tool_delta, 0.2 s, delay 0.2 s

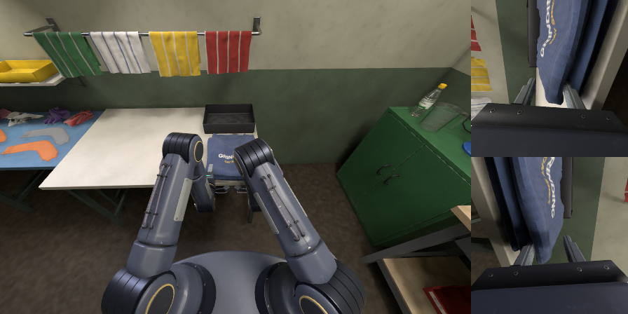R 90 706 521, -2 27 96, -1 -96 27, 52. L -127 706 519, -2 26 97, 0 97 -26, 52. Base. Head 0 49. Camera 1579, 0 75 66, 100 0 0

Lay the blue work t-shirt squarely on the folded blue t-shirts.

R500500505500500500501 L500500505500500500501 B500500500 E501500
